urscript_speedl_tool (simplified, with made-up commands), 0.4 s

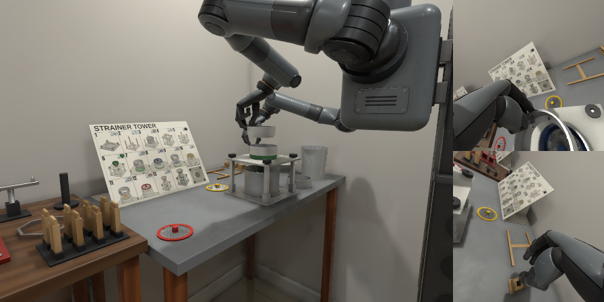R 130 153 1277, 2 100 0, -99 2 -11, 24, tips 17 27 124, 25 67 125, 6 66 124, -13 40 67. L 79 57 966, -1 100 -3, 97 0 -26, 0, tips 16 -40 122, 24 -53 124, 6 -52 124, -13 -42 56. Base. Camera 312, 0 15 99, 100 0 0

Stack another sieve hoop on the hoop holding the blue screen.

right: speedl(in_tool([0.000, 0.000, 0.000, 0.00, 0.00, 0.00]), a=5)
right: rq_move(192)
right: set_thumb([0.000, 0.000, 0.000])
right: set_index([0.000, 0.000, 0.000])
right: set_middle([0.000, 0.000, 0.000])
right: set_ring([0.000, 0.000, 0.000])
left: speedl(in_tool([0.019, 0.012, -0.003, 0.00, 0.01, 0.04]), a=5)
left: rq_move(255)
left: set_thumb([0.000, 0.000, 0.000])
left: set_index([0.000, 0.000, 0.000])
left: set_middle([0.000, 0.000, 0.000])
left: set_ring([0.000, 0.000, 0.000])
set_base([0.000, 0.000, 0.000])
